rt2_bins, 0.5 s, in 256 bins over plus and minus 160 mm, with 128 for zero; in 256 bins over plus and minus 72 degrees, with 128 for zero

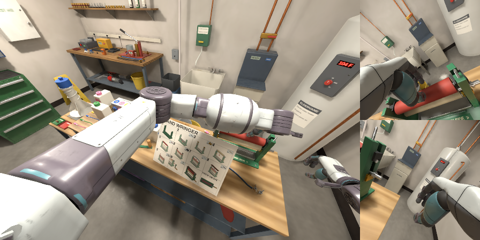R 513 -594 126, 32 -12 -94, 88 -33 34, 31, tips 22 32 154, 34 83 155, 9 84 154. L 643 -297 219, 14 9 -99, -98 13 -13, 25, tips 21 -35 153, 34 -81 155, 9 -81 154. Base. Camera 142 13 727, 71 12 -69, 16 -99 0

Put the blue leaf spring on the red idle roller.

0 128 128 128 128 128 128 188 128 128 128 128 128 128 128 128 128 124 126 162 128 128 128 200 128 128 128 128 128 128 128 128 128 128 128 128
